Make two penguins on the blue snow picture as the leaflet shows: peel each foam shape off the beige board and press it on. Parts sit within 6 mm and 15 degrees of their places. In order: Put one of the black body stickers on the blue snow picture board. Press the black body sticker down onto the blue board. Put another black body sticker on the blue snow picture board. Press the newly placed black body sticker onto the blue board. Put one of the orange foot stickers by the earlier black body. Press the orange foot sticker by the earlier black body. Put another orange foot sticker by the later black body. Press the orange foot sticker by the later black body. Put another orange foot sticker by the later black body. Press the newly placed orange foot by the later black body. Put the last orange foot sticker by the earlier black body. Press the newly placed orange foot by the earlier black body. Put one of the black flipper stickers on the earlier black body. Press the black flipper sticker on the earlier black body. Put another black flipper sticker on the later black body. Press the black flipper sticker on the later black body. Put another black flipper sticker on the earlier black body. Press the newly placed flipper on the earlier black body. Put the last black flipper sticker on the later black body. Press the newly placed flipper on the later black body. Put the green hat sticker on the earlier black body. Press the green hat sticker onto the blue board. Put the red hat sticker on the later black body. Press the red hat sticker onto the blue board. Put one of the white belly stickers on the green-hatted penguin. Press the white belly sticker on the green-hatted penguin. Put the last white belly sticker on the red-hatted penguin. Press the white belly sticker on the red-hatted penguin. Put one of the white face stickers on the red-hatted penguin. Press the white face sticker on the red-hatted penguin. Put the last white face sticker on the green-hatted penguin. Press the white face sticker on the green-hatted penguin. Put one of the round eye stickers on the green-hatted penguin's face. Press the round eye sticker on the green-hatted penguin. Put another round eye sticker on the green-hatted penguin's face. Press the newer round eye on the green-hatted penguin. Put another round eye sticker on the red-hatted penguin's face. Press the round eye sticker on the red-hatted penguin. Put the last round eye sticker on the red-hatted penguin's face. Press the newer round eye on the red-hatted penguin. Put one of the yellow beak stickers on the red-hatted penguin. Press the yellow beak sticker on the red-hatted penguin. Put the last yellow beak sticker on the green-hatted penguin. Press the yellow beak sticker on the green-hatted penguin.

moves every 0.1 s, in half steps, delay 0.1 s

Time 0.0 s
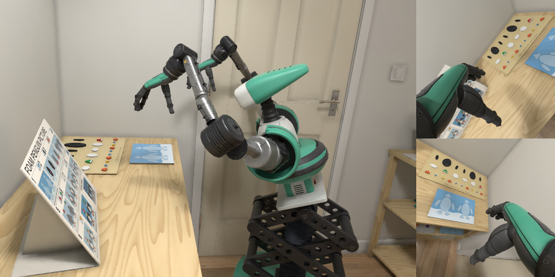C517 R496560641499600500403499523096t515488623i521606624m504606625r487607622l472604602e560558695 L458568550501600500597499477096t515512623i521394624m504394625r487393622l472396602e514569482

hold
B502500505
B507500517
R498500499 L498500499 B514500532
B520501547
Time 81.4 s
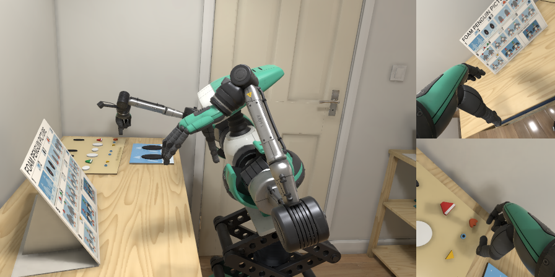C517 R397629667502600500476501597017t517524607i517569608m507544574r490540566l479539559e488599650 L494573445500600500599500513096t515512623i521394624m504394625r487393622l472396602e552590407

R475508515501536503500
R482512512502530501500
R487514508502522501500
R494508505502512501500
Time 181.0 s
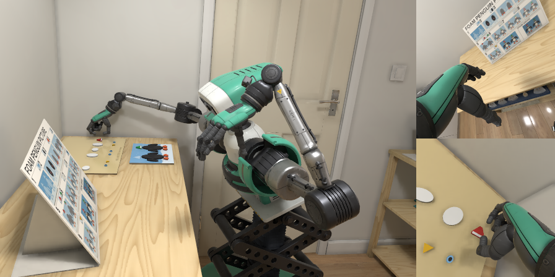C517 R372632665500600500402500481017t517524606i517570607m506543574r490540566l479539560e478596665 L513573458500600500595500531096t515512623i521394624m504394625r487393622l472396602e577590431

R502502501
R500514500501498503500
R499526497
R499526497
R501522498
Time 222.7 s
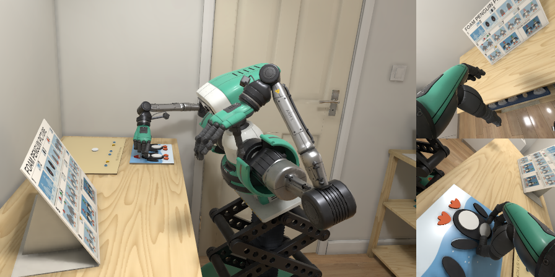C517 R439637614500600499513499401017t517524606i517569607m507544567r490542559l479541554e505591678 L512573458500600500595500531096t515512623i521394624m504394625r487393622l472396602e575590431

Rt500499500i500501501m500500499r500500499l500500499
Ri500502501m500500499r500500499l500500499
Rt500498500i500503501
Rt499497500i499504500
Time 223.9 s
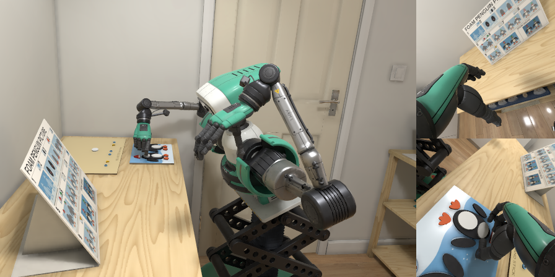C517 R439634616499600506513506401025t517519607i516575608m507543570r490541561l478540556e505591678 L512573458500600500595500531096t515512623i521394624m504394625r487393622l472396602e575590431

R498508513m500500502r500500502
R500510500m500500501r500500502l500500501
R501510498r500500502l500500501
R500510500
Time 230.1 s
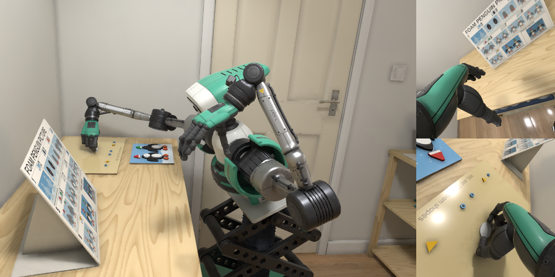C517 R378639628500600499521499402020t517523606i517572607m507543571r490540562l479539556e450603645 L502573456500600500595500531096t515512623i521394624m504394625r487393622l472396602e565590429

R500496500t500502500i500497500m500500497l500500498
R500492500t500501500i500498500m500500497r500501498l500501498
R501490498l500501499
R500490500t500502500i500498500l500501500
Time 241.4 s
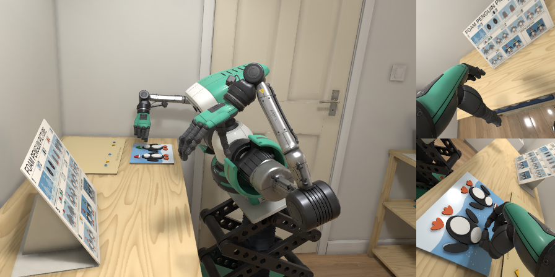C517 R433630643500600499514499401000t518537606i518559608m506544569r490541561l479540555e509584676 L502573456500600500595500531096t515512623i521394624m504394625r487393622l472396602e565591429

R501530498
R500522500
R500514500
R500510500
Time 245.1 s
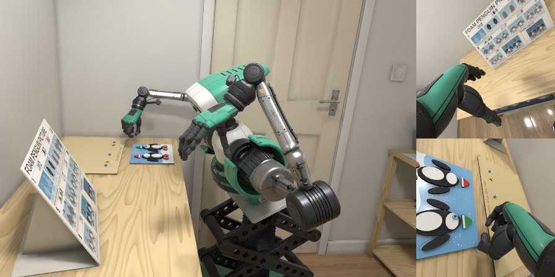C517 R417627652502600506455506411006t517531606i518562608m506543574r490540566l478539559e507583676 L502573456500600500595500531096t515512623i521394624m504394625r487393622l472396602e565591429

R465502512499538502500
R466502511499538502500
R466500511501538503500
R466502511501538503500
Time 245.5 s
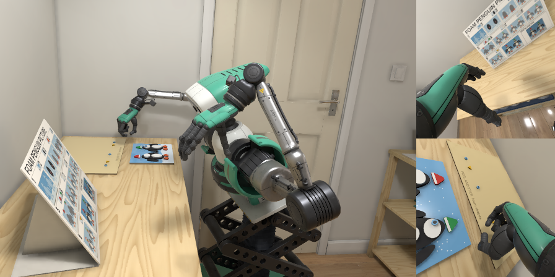C517 R408628654502600503429504429006t517531606i518562608m506543574r490540566l478539559e506581675 L502573456500600500595500531096t515512623i521394624m504394625r487393622l472396602e565591429

R466504511498538503500
R466504511498538503500
R466506511499538502500e490500500
R466506511499538502500
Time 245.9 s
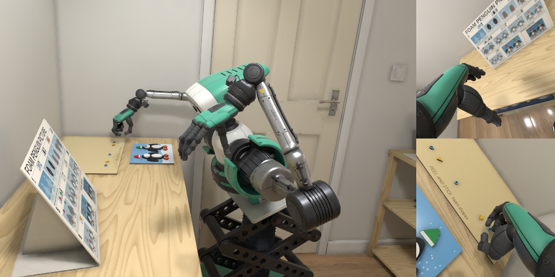C517 R401628657502600501412502452006t517531606i518562608m506543574r490540566l478539559e504580675 L502573456500600500595500531096t515512623i521394624m504394625r487393622l472396602e565590429

R466508511501538503500
R468512512501538503500
R473514508499532502500
R481514506499522502500
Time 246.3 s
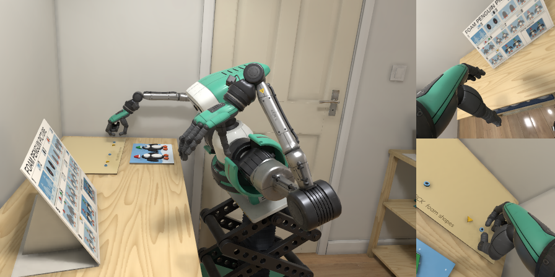C517 R394631659501600500402501478006t517531606i518562608m506543574r490540566l478539559e500580675 L502573456500600500595500531096t515512623i521394624m504394625r487393622l472396602e566590429

R489510505501512503500
hold
hold
hold
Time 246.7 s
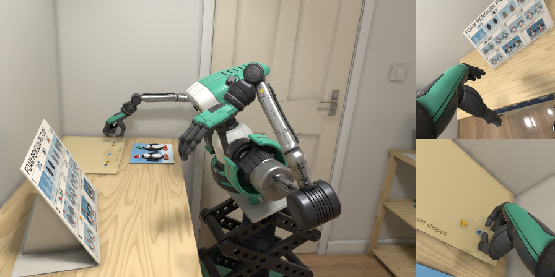C517 R392632660500600500401500486006t517531606i518562608m506543574r490540566l478539559e499580674 L502573456500600500595500531096t515512623i521394624m504394625r487393622l472396602e566590429

R501514498
R502526497
R504528498
R502522501
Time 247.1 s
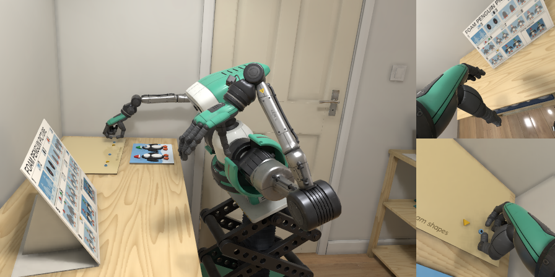C517 R392636659500600500401500485006t517531606i518562608m506543574r490540566l478539559e500580674 L502573456500600500595500531096t515512623i521394624m504394625r487393622l472396602e566590429

R502516501
R500510500
R500504500
hold
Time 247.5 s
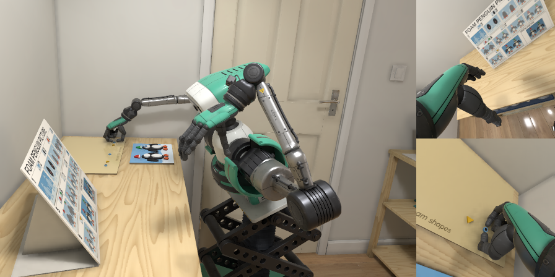C517 R392639659500600500401500486006t517531606i518562608m506543574r490540566l478539559e499580674 L502573456500600500595500531096t515512623i521394624m504394625r487393622l472396602e566590429

hold
Rt500503500i500497500
Rt500505500i501495500
Ri501495500
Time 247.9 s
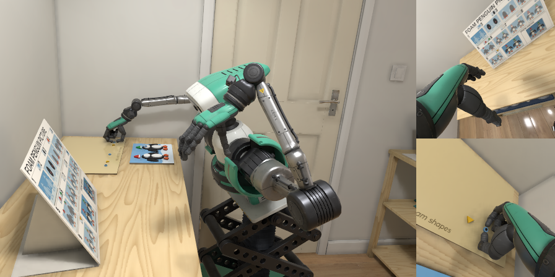C517 R392639659500600500401500486003t517534606i518560608m506543574r490540566l478539559e499580674 L502573456500600500595500531096t515512623i521394624m504394625r487393622l472396602e566590429

Ri500500499
Ri500500499
Rt500501500
Rt500498499i500497499m500500499r500500499
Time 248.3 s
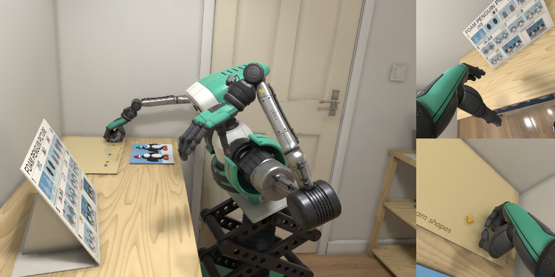C517 R392639659500600500401500486000t517537606i518560608m506543574r490540566l478539559e499580674 L502573456500600500595500531096t515512623i521394624m504394625r487393622l472396602e566590429

Rt500499499i500496499m500500497r500500497l501500498
hold
R500496500m500500497r500500497l501500497
Rt500502499m500500497
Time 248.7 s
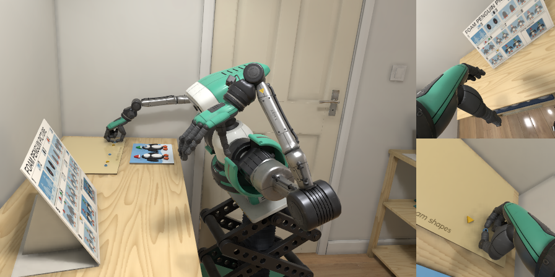C517 R392639659500600500401500486001t517535606i518557607m506543571r491540563l479539557e499580674 L502573456500600500595500531096t515512623i521394624m504394625r487393622l472396602e566590429

R500494500r499501498l500501498
R500492500
R500488500
R498484499500498500500t501502499
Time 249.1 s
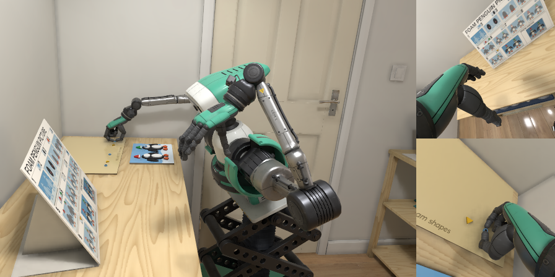C517 R392638659500600500401500486001t517535606i518557608m506543569r490541561l479540555e499580674 L502573456500600500595500531096t515512623i521394624m504394625r487393622l472396602e566590429

R496472488
R493462471500496500500
R485460441500490500500
R476468414500484500500
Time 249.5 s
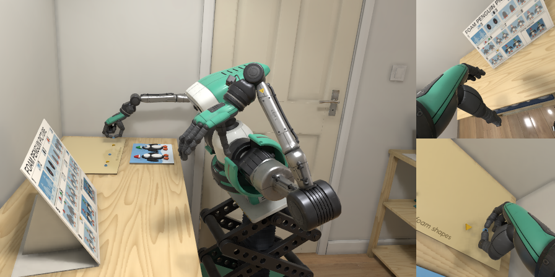C517 R391631655499600500401499483001t518535606i518557608m506543569r490541561l479540555e499580674 L502573456500600500595500531096t515512623i521394624m504394625r487393622l472396602e566590429

R472482399500482500500
R473492402500484500500
R478504419500488500500
R485512441500490500500
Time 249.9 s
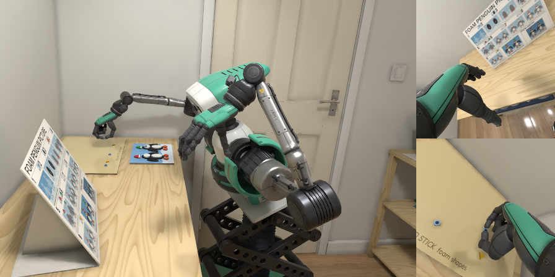C517 R385628635500600500404500471000t518535606i518557608m506543569r490541561l479540555e488589673 L502573456500600500595500531096t515512623i521394624m504394625r487393622l472396602e566590429

R493510468
hold
hold
hold
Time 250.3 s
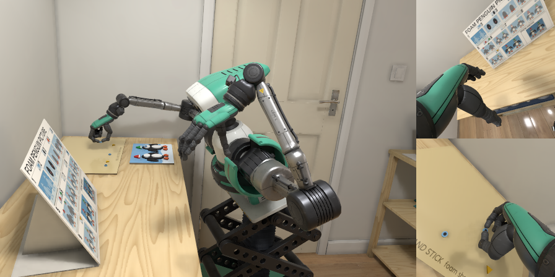C517 R384630629500600500405500468000t518535606i518557608m506543569r490541561l479540555e483594672 L502573456500600500595500531096t515512623i521394624m504394625r487393622l472396602e566590429

R500500500 B499500499
B493504494
B481512484
B469520474
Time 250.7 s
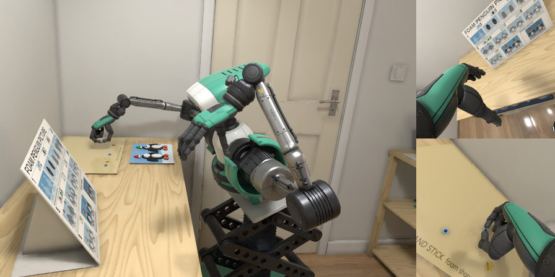C517 R386631631500600500405500470000t518535606i518557608m506543569r490541561l479540555e485594672 L502573457500600500596500530096t515512623i521394624m504394625r487393622l472396602e566590429

B460525466
B455528462
B454529461
B459526464
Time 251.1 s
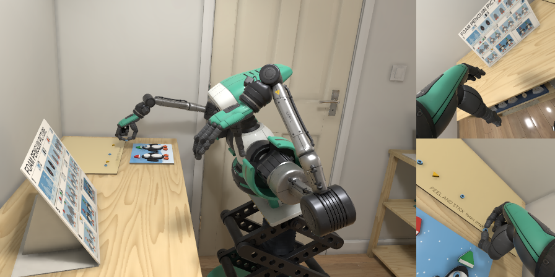C517 R419630644500600500402500481000t518535606i518557608m506543569r490541561l479540555e522594674 L514573457500600500598500518096t515512623i521394624m504394625r487393622l472396602e573590422

B467520471
B479513482
hold
hold
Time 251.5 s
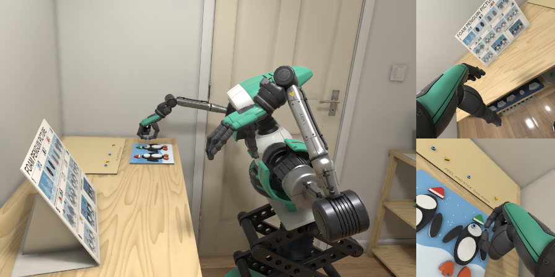C517 R435629649499600500401499486000t518535606i518557608m506543569r490541561l479540555e539594673 L520572457499600500599501513096t515512623i521394624m504394625r487393622l472396602e576590419

hold
hold
hold
hold
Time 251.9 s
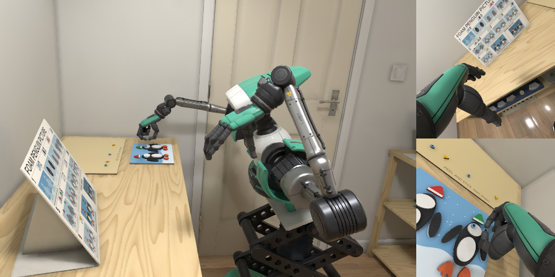C517 R435630649500600500401500486000t518535606i518557608m506543569r490541561l479540555e540594673 L519573457500600500599500513096t515512623i521394624m504394625r487393622l472396602e576590419

hold
hold
hold
hold
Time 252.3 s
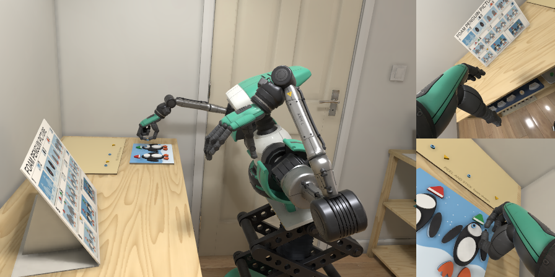C517 R434630649500600500401500486000t518535606i518557608m506543569r490541561l479540555e540594673 L519573457500600500599500513096t515512623i521394624m504394625r487393622l472396602e576590419

R498512496
R495524494
R495528494t499502500i500497499
R498522496
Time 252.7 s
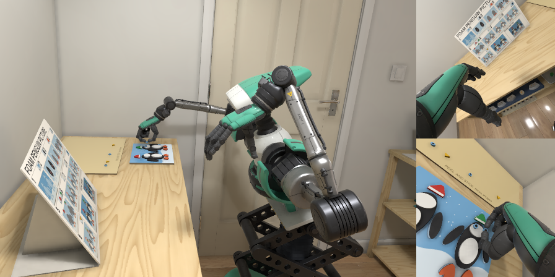C517 R433634648500600500401500487000t518535606i518557608m506543569r490541561l479540555e539595673 L519573457500600500599500513096t515512623i521394624m504394625r487393622l472396602e576590419

R501516498
R502510501501500503500
hold
Rt500501499i500498499
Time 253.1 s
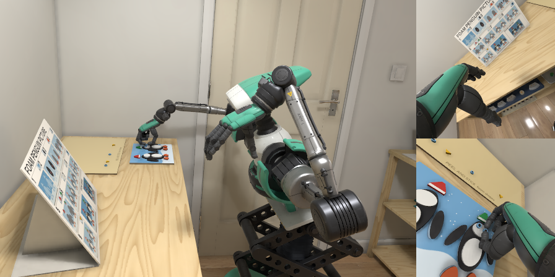C517 R433636648499600500401499486000t517535607i518557608m506543569r490541561l479540555e540594673 L519573457500600500599500513096t515512623i521394624m504394625r487393622l472396602e576590419

Rt500501500i500499500
Rt500499500i500501500
R500502500t500498500
Rt500497501i500502500
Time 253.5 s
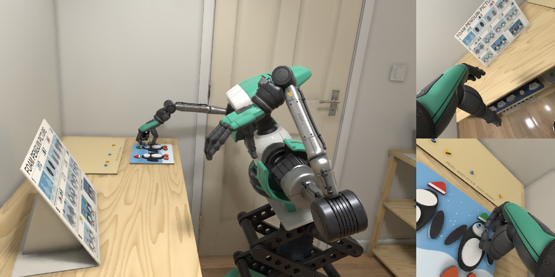C517 R434636648499600500401499486001t517534606i518557608m506543569r490541561l479540555e540594673 L519573457500600500599500513096t515512623i521394624m504394625r487393622l472396602e576590419

Rt500497500i500502500
R500496500t500499500i499502500
R500486500500500493500t500501500i499502500m500500503r500500502l500500502
R502476501502500487500m500499503l500499503
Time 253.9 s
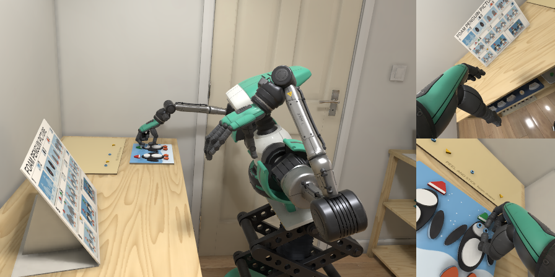C517 R434636648499600500401499487005t517532606i518560608m506543569r490541561l479540555e540594673 L519573457500600500599500513096t515512623i521394624m504394625r487393622l472396602e576590419

R512482501502498487500t501501500i500501500m500499503r500500502
R521494502502500489500m500500502r500500502l501499502
R518502502502500494500r500500502
R508508503m500501502r500500502l500500501
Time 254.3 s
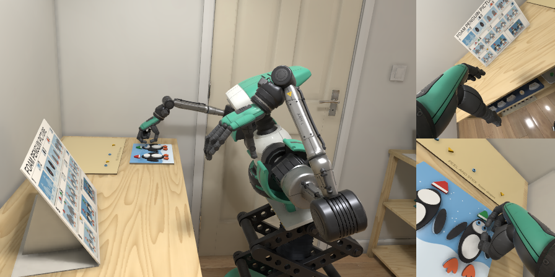C517 R436633648508600501401508486004t518533607i518561608m506543572r490541564l479539558e537597672 L519573457500600500599500513096t515512623i521394624m504394625r487393622l472396602e576590419

R500512500l500500501
R500512500
R501510498
R503510499
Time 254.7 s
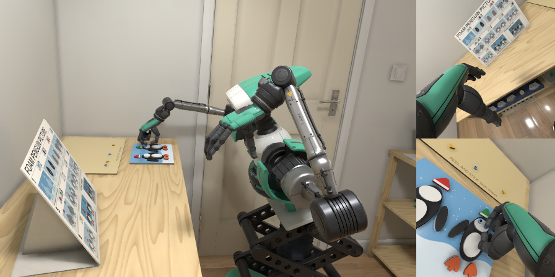C517 R437635648508600502401508486004t518533607i518561607m507543574r490541566l478539560e538596672 L519573457500600500599500513096t515512623i521394624m504394625r487393622l472396602e576590419

hold
hold
R500510500
Ri500500502
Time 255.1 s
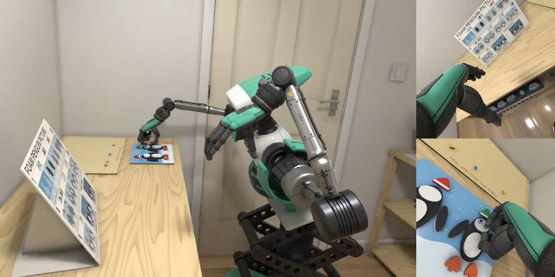C517 R437635648508600501401508486004t518533607i518561607m507543574r490541566l479539560e538596672 L519573457500600500599500513096t515512623i521394624m504394625r487393622l472396602e576590419

hold
Ri499501503
R503510499i499502503
hold
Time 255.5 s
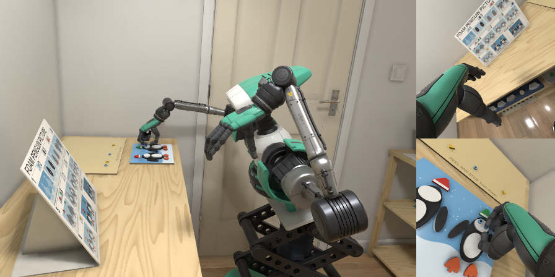C517 R436635648508600501401508486004t518533607i518560607m507543574r490541566l479539560e538596672 L519573457500600500599500513096t515512623i521394624m504394625r487393622l472396602e576590419

R503508499i499502503
R502498501i499502503
R501486498t500498500i499504503
R495474487498494499500
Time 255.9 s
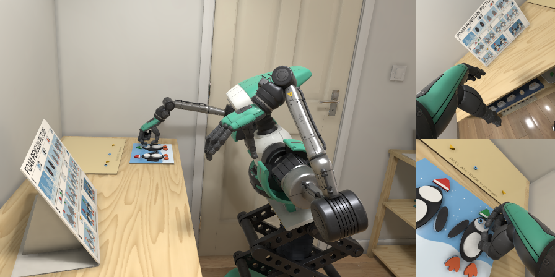C517 R437634648508600501401508486005t518533606i518562610m507543574r490541566l479539560e538597672 L519573457500600500599500513096t515512623i521394624m504394625r487393622l472396602e576590419

R484466470499486502500t500499500i500501499
R473470448499476502500
R464478432499468502500i501499498
R460484424499464502500i500499499
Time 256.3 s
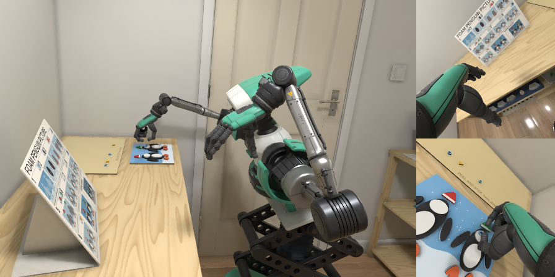C517 R433629640507600501404507473006t518532606i518563609m507543574r490541566l479539560e531602670 L519573457500600500599500513096t515512623i521394624m504394625r487393622l472396602e576590419

R461488422499464502500
R462492424498464503500
R462494424498464503500e438516456
R460498424498464503500e441510452
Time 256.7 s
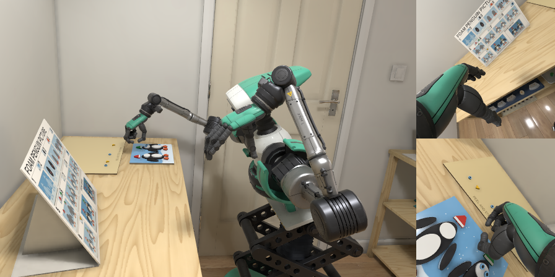C517 R424626624505600502414506449006t518532606i518563608m507543574r490541566l479539560e515611661 L519573457500600500599500513096t515512623i521394624m504394625r487393622l472396602e576590419

R460500424498466503500
R462502424498466503500
R462502424498464503500
R461504425498464503500
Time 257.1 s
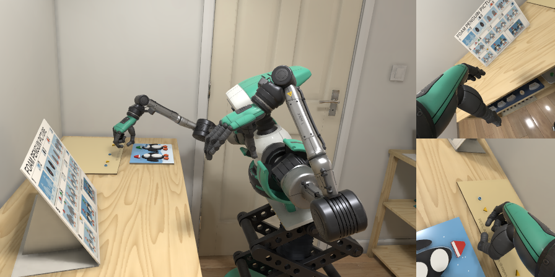C517 R414627605503600502433503426006t518532606i518563608m507543574r490541566l479539560e499613647 L519573457500600500599500513096t515512623i521394624m504394625r487393622l472396602e576590419

R460506424498466503500
R460510424498466503500
R463514426498466503500
R470520441498472503500
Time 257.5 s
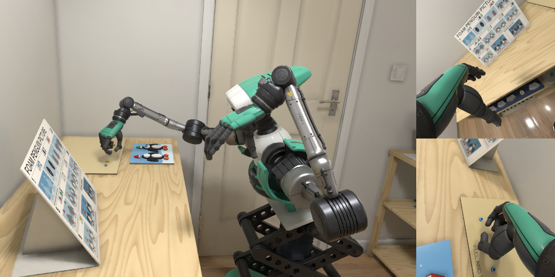C517 R407628591502600501452502412006t518532606i518563608m507543574r490541566l479539560e491611635 L519573457500600500599500513096t515512623i521394624m504394625r487393622l472396602e576590419

R478522458498480503500
R490516479
R497504493
hold
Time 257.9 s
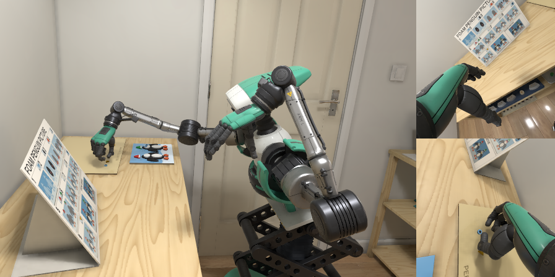C517 R403632583500600500463500407006t518532606i518563608m507543574r490541566l479539560e486609624 L519573457500600500599500513096t515512623i521394624m504394625r487393622l472396602e576590419

hold
hold
Re502486511
Re502474518
R502498501500500500500e504470519
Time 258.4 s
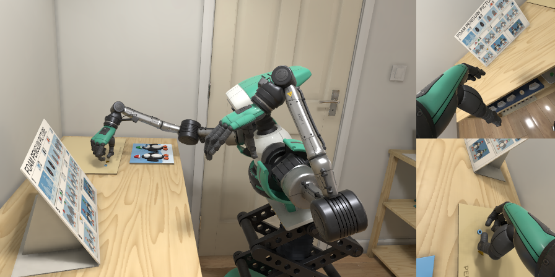C517 R403632583500600500463500407006t518532606i518563608m507543574r490541566l479539560e487606626 L519573457500600500599500513096t515512623i521394624m504394625r487393622l472396602e576590419

Re503474517
Re502472516
R500500500e503472514
Re502472511
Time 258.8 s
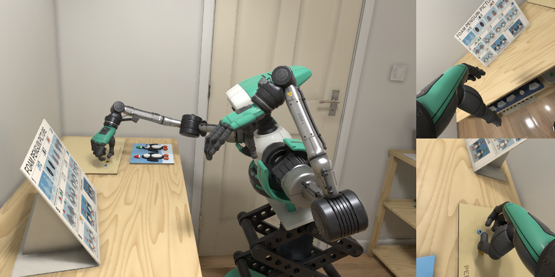C517 R403632583500600500463500407006t518532606i518563608m507543574r490541566l479539560e487602629 L519573457500600500599500513096t515512623i521394624m504394625r487393622l472396602e576590419

Re503470509
Re503470507
hold
R500500500
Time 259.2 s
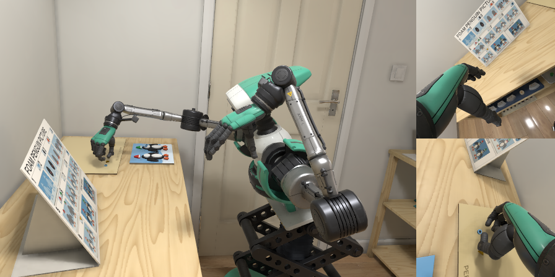C517 R403632583500600500463500407006t518532606i518563608m507543574r490541566l479539560e488596631 L519573457500600500599500513096t515512623i521394624m504394625r487393622l472396602e576590419

hold
R500500500
hold
hold
R500510500e501498503
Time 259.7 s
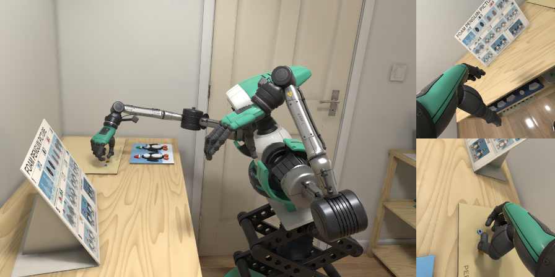C517 R403632583500600500463500407006t518532606i518563608m507543574r490541566l479539560e488595631 L519573457500600500599500513096t515512623i521394624m504394625r487393622l472396602e576590419

R499524497497502501500
R499528497
R500522500
R502516501
